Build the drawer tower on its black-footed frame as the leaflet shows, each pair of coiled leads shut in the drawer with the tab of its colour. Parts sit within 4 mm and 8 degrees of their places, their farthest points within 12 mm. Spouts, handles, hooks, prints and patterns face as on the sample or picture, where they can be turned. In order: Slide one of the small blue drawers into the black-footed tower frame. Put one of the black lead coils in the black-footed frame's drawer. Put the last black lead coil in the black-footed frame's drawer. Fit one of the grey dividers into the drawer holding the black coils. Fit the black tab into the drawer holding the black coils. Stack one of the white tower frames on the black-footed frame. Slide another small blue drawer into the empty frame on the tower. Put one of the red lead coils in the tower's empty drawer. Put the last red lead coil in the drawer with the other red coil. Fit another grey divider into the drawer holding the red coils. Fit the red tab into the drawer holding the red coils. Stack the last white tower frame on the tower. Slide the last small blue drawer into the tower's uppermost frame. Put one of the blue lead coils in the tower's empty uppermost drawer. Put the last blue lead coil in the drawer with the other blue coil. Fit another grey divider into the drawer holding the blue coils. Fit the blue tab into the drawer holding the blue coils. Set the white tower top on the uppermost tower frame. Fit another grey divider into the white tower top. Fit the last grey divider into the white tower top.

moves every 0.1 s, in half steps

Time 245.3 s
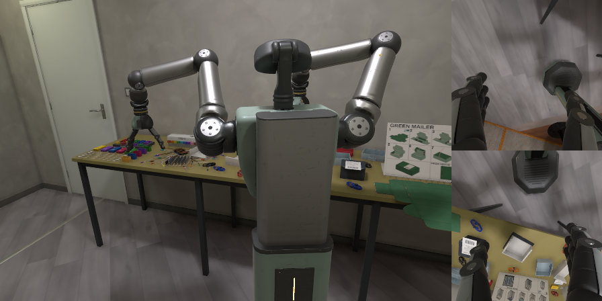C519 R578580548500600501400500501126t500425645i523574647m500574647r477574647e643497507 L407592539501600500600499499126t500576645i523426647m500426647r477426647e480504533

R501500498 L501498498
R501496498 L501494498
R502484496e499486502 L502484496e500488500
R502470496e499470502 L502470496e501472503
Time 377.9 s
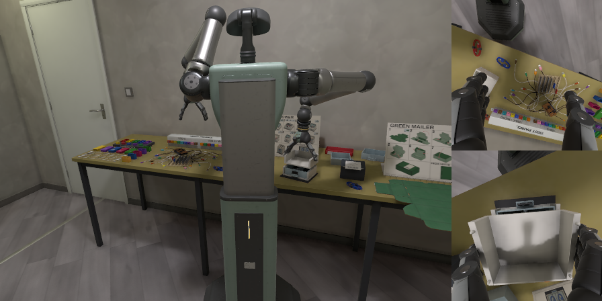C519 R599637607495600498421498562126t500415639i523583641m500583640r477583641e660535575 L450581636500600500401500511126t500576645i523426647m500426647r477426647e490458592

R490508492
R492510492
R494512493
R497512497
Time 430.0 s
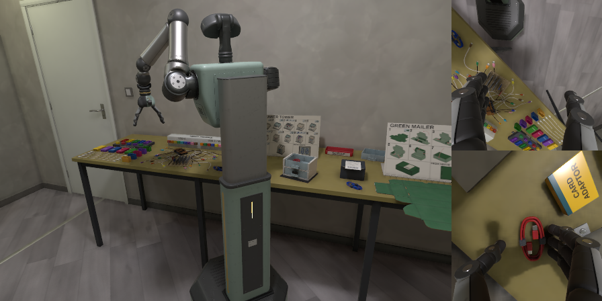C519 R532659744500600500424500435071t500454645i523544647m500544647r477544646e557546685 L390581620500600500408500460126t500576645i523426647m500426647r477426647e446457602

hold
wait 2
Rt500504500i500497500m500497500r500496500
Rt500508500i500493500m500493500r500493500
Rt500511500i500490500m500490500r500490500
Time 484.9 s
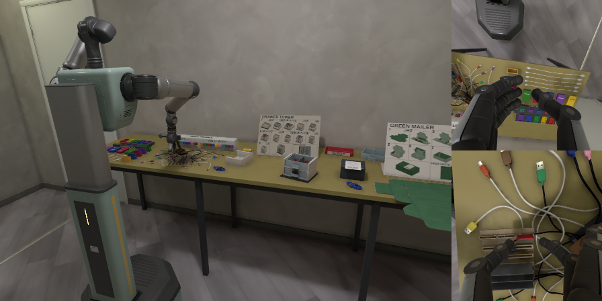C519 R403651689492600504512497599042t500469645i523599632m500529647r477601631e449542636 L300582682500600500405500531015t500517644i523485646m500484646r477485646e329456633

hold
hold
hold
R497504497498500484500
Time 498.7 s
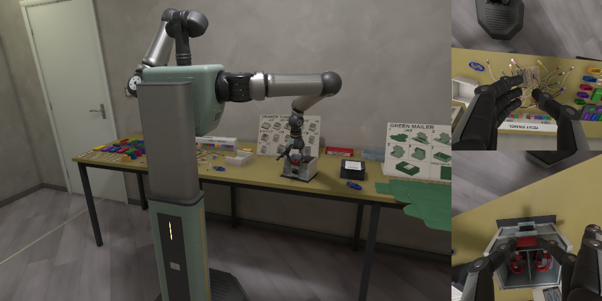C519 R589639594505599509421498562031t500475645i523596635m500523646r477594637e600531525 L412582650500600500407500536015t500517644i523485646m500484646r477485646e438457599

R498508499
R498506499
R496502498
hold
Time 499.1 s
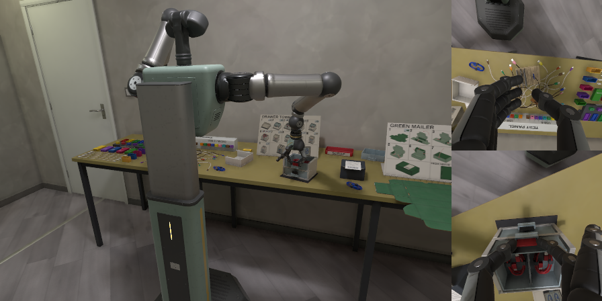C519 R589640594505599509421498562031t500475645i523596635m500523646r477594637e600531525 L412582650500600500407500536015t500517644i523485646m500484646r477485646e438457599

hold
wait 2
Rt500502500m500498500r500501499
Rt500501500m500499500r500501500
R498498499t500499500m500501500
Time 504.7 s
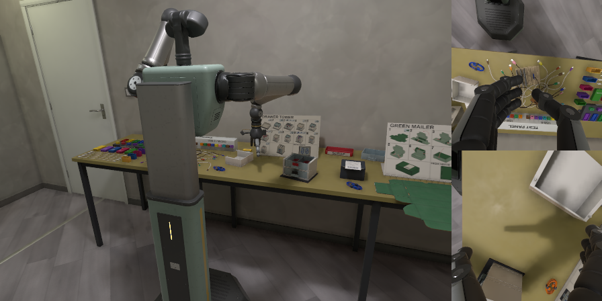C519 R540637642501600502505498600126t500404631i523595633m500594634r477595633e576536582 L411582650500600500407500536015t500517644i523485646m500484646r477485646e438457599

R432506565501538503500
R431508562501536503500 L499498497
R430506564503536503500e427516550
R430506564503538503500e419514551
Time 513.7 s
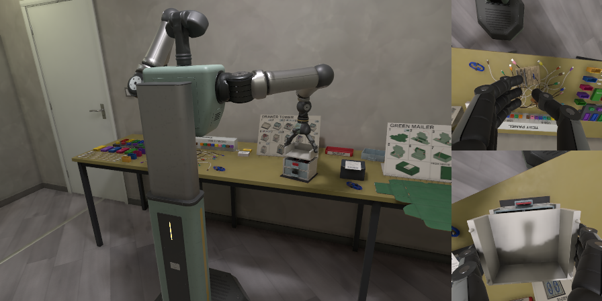C519 R599625607496600499422498562126t500415639i523583641m500583641r477583640e598524540 L412582650500600500407500536015t500517644i523485646m500484646r477485646e438457599

R490508492
R493510495500498500500
R494512498
R496512500500500500500
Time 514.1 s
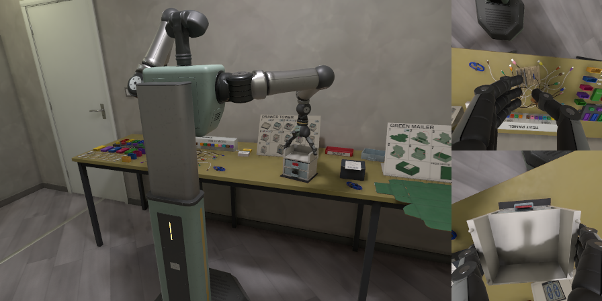C519 R598627606496600498421498562126t500415639i523583641m500583641r477583641e598525540 L412582650500600500407500536015t500517644i523485646m500484646r477485646e438457599

R498512499
R499508497
R499506497
hold
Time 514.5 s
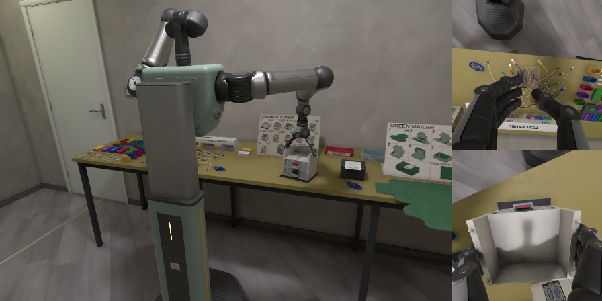C519 R598628606496600499421498562126t500415639i523583641m500582641r477583641e598526540 L411582650500600500407500536015t500517644i523485646m500484646r477485646e438457599

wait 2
R499504497t500513506i500493503m500493503r500492503
R499502497t500499500i500500501m500500501r500500501
R499500497i500501500m500501500r500501500
R499498497t500500499i500500499m500500499r500501500
R499496497t500501500i500500499m500500499r500500499
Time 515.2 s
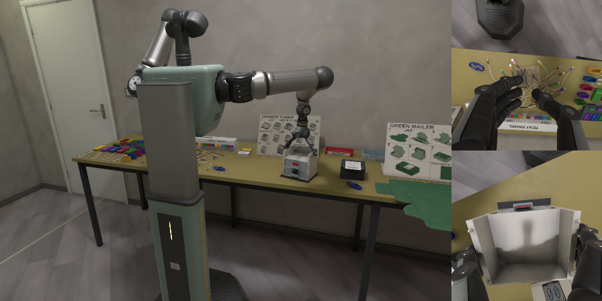C519 R598628606496600499421498562126t500413637i523585640m500584639r477586640e598526540 L412582650500600500407500536015t500517644i523485646m500484646r477485646e438457599

Rt500500499i500501499m500501499r500500499
Rt500498499i500502499m500502499r500501499
R496494498i500502499r500501499
R496482498i500501499r500501499
R497466497i500502499r500501499
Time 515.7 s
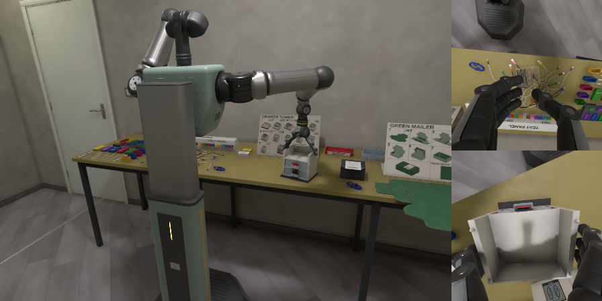C519 R598627606496600499421498562126t500411636i523587639m500586638r477586638e598525540 L412582650500600500407500536015t500517644i523485646m500484646r477485646e438457599

R490448487t500499500i500502498m500502499r500502499
R481440477t500499499i500502498r500502499
R479452472t500499499m500503499r500502499
R480470475t500499499m500502499
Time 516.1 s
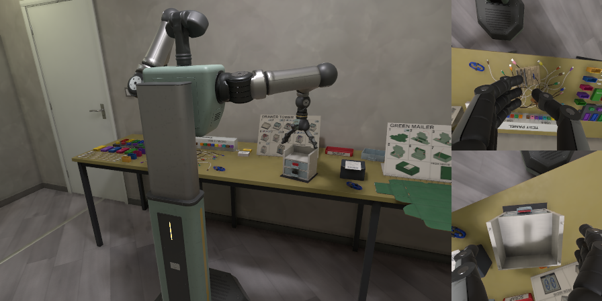C519 R595616602496600499421498562126t500410635i523588637m500588638r477588637e599522533 L412582650500600500407500536015t500517644i523485646m500484646r477485646e438457599

R486486486
R493494495i500501500
hold
hold
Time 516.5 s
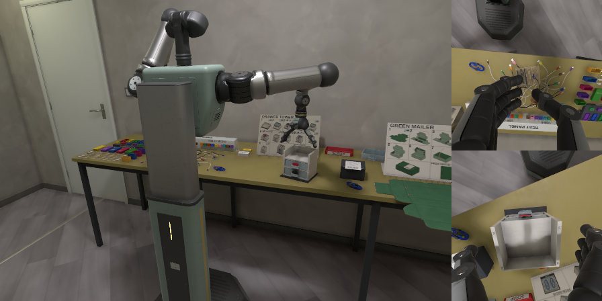C519 R594615600496600499421498562126t500410635i523590636m500589637r477589637e599522532 L412582650500600500407500536015t500517644i523485646m500484646r477485646e438457599

hold
hold
R487494488t500502502i500496503m500496503r500497502
R477488477t500505504i500492505m500492505r500494504e501494487
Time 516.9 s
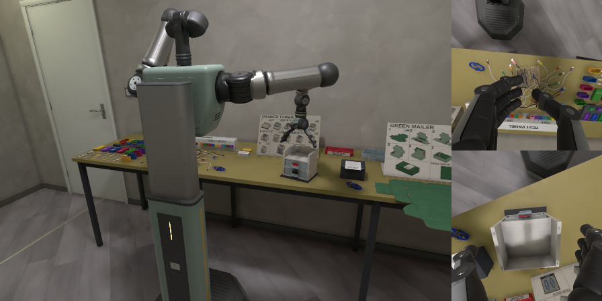C519 R593615600496600498421498562126t500410635i523589637m500589637r477588637e599522531 L412582650500600500407500536015t500517644i523485646m500484646r477485646e438457599

R464482466t500509506i500490507m500489507r500491507e501494477
R454478459t500511507i500489507m500488507r500489507e502496468
R458480461t500512507i500488506m500489505r500489506
R470484473t500510505i500494503m500496502r500494503
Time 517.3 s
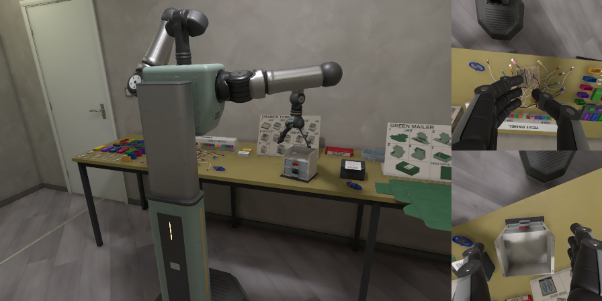C519 R585611592496600499421498562126t500419642i523577645m500576645r477577645e600521524 L412582650500600500407500536015t500517644i523485646m500484646r477485646e438456599

R485492485t500503502i500495502m500497502r500495502
Rt500501501m500498501
Rt500501501m500497501r500497501
Rt500503500m500499500r500499500
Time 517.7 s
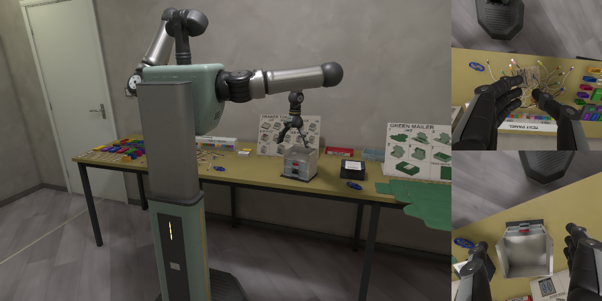C519 R584610591496600499421498562126t500423644i523573647m500572647r477573647e600521522 L412582650500600500407500536015t500517644i523485646m500484646r477485646e438456600

R496498498t500505502i500497501m500497501r500496501
Rt500502500i500499500m500499500r500499500 B503497500
Rt500503502i500497501m500497501r500498501 B508490500
Rt500500499i500501500m500501500r500501500 B513483500
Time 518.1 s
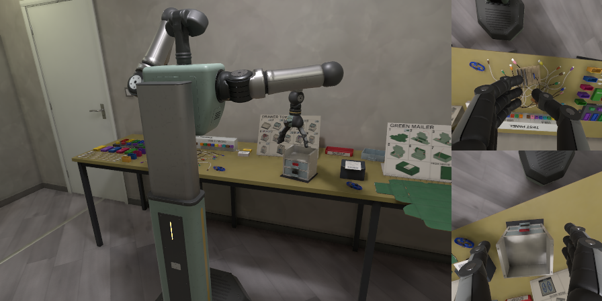C519 R585609591496600499421498562126t500427646i523571647m500570647r477571647e602521523 L413582650500600501407500536015t500517644i523485646m500484646r477485646e440456600

Ri500501499 B518476501
B524470501
B528465500
B532460500
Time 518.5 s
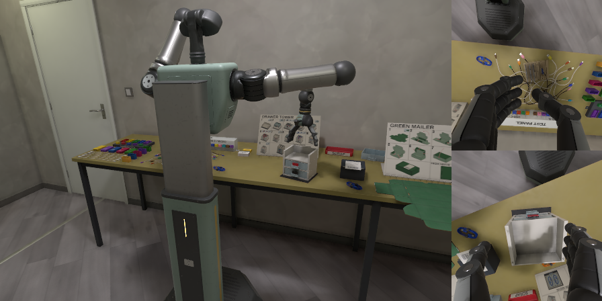C519 R600610596496600498421498562126t500427645i523571647m500572647r477571647e617521528 L428582655500600500407500536015t500517644i523485646m500484646r477485646e455456605

B535455501
B539451501
B540449501
B542447501
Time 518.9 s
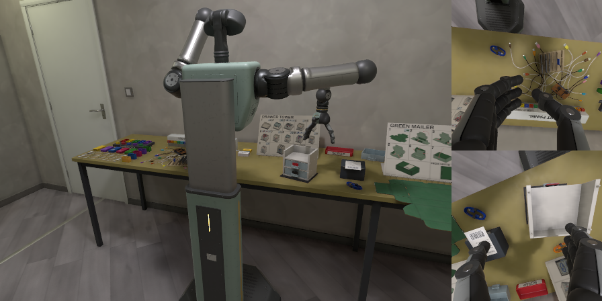C519 R626610604496600499421498561126t500426644i523572646m500572647r477571647e642521536 L454582663500600500407500536015t500517644i523485646m500484646r477485646e481456612

B543446501
B544445501
R496498498 B543446501
B542447501
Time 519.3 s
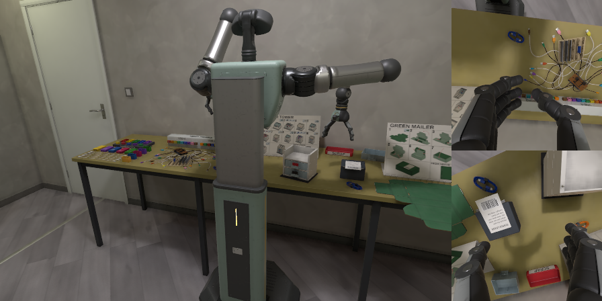C519 R655610613496600498421498561126t500426644i523572646m500572647r477571647e671521545 L483582671500600500407500536015t500517644i523485646m500484646r477485646e510456621

B540449501
B537453501
B535456501
B531461500
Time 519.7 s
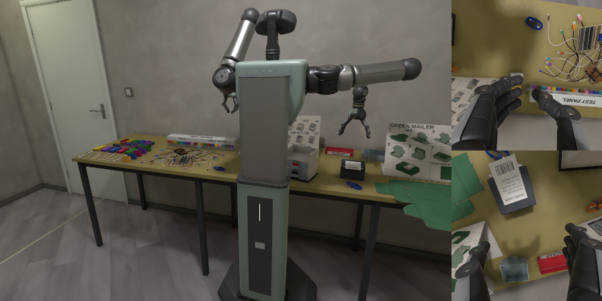C519 R680610621496600498421498561126t500426644i523572646m500572647r477571647e697521553 L508582679499600500406499535015t500517644i523485646m500484646r477485646e535456629

B527466500
B522472501
B517478501
B512484500
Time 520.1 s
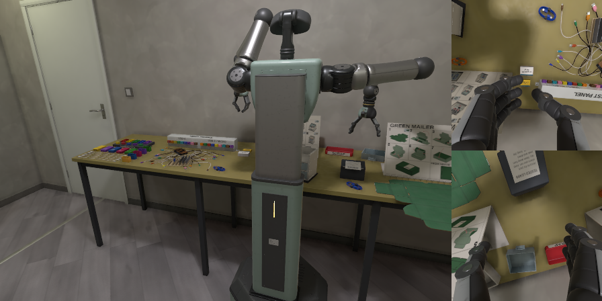C519 R696610627496600498421498561126t500426644i523572646m500572647r477571647e712521558 L523582684499600500406499535015t500517644i523485646m500484646r477485646e550456634

B507492500
hold
hold
hold
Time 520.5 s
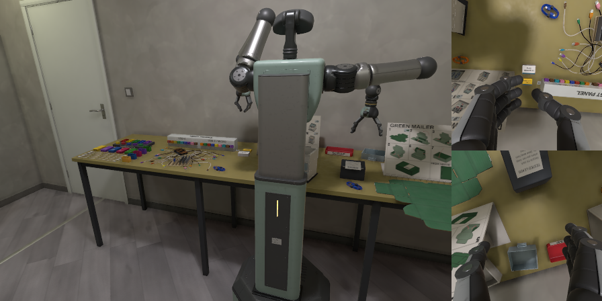C519 R698610627496600499421498561126t500426644i523572646m500572647r477571647e715521559 L525582685500600500406500535015t500517644i523485646m500484646r477485646e552456635

hold
hold
R504484502500494500500
R503464503500486500500e497476507
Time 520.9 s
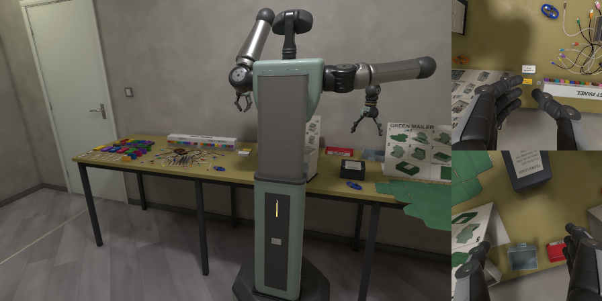C519 R698609627496600498420498559126t500426644i523572646m500572647r477571647e715521559 L526582685500600500406499535015t500517644i523485646m500484646r477485646e553456634

R503440508501478498500e496458505
R508422512501470498500e492446508
R515418515500466500500e488438513
R524426521500464500500e485438520
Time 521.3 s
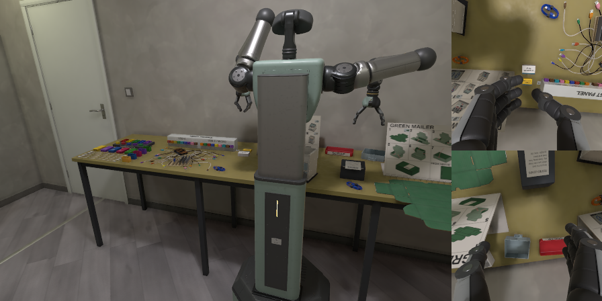C519 R701594630497600498409498542126t500426644i523572646m500572647r477571647e713510560 L525582685500600500406500535015t500517644i523485646m500484646r477485646e553456634

R534446527500464500500e486452529
R542468535501466498500
R548484541501464498500
R552498543501464498500
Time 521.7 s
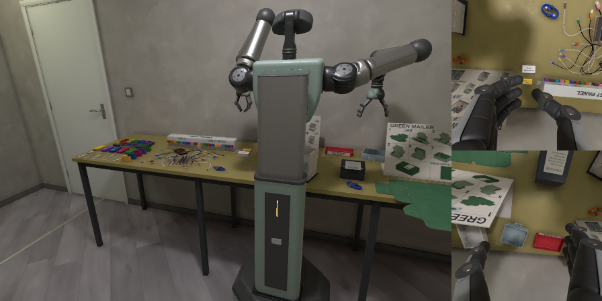C519 R710586637498600498401498516126t500426644i523572646m500572647r477571647e711503567 L526582685500600500406500535015t500517644i523485646m500484646r477485646e553456634

R556512549501464498500
R559522550501464498500
R561532551501462498500
R556538547503464499500e483506569 L496500498
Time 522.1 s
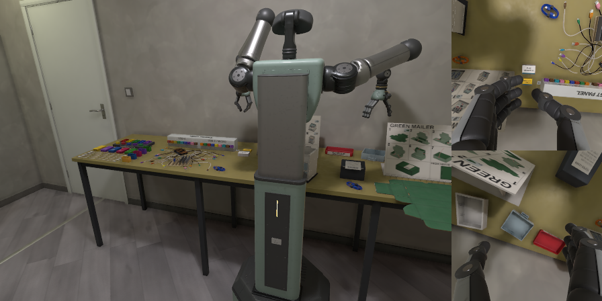C519 R723591648499600498401498489126t500426644i523572646m500572647r477571647e708503580 L526582685500600500406500535015t500517644i523485646m500484646r477485646e553456634

R547550539503464499500
R535556530503464499500
R525568519503464499500e499554539
R516576513503464499500e504566528
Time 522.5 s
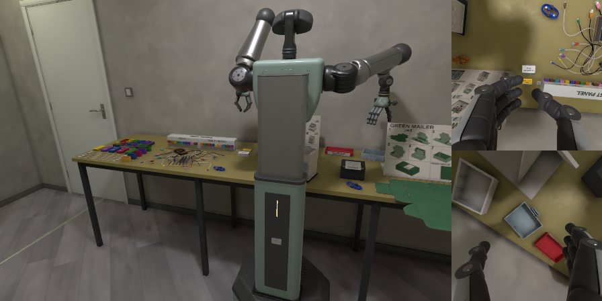C519 R732604656499600498407498462126t500426644i523572646m500572647r477571647e706509591 L525582685500600500406500535015t500517644i523485646m500484646r477485646e553456634

R510586506503464499500e504568521
R506588507503464499500e499564523
R505590504503464499500e495568524
R505588504503464499500e492562525
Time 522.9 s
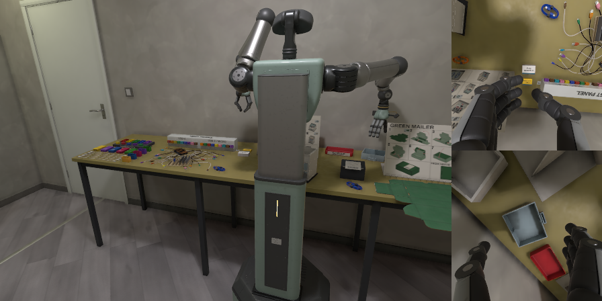C519 R735623658500600499421499439126t500426644i523572646m500572647r477571647e706523595 L525582684500600500406500535015t500517644i523485646m500484646r477485646e553456634

R503586503502466501500e487564527 Le500502504
R503582503502468501500e483562530
R504564502501474498500
R503538503503482499500
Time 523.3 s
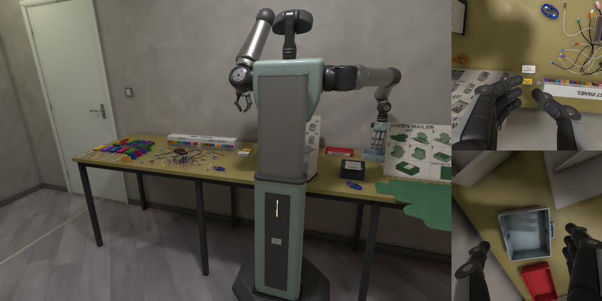C519 R736641659500600499438499422126t500426644i523572646m500572647r477571647e704535601 L525582685500600500406500535015t500517644i523485646m500484646r477485646e553456634

R498518499
hold
R496496498501500498500
hold
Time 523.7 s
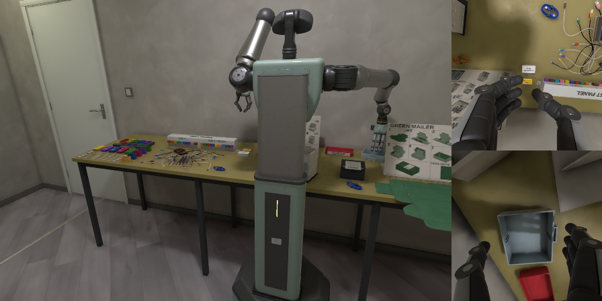C519 R737644659500600500441500420126t500426644i523572646m500572647r477571647e703536601 L525582685500600500406500535015t500517644i523485646m500484646r477485646e553456635

hold
R490508504
R482522508503500499500
R482534506
